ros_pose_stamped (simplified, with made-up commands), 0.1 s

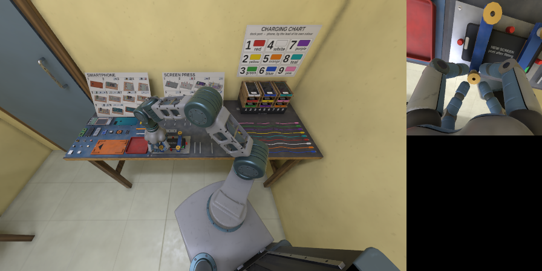R 497 154 68, 0 0 -100, -84 -54 0, 33, tips 0 -26 157, 27 0 158, 0 26 157, -26 0 157. Base. Head -27 52. Camera 8 130 716, 55 -28 -79, -45 -89 0
pose: {position: {x: 0.4969, y: 0.1542, z: 0.0684}, orientation: {x: 0.878, y: -0.479, z: -0.001, w: 0.002}}
gripper: {position: 0.0333}
thumb: {thumb_x: 0.0000, thumb_y: -0.0263, thumb_z: 0.1570}
index: {index_x: 0.0265, index_y: 0.0000, index_z: 0.1576}
middle: {middle_x: 0.0000, middle_y: 0.0260, middle_z: 0.1572}
ring: {ring_x: -0.0260, ring_y: 0.0000, ring_z: 0.1571}
base: {forward: 0.0000, left: 0.0000, turn_left: 0.000}
head: {pan: -0.463, tilt: 0.907}

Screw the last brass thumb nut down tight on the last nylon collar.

pose: {position: {x: 0.4968, y: 0.1539, z: 0.0685}, orientation: {x: 0.872, y: -0.490, z: -0.001, w: 0.002}}
gripper: {position: 0.0259}
thumb: {thumb_x: 0.0000, thumb_y: -0.0223, thumb_z: 0.1570}
index: {index_x: 0.0215, index_y: 0.0000, index_z: 0.1576}
middle: {middle_x: 0.0000, middle_y: 0.0220, middle_z: 0.1572}
ring: {ring_x: -0.0220, ring_y: 0.0000, ring_z: 0.1571}
base: {forward: 0.0001, left: 0.0000, turn_left: 0.000}
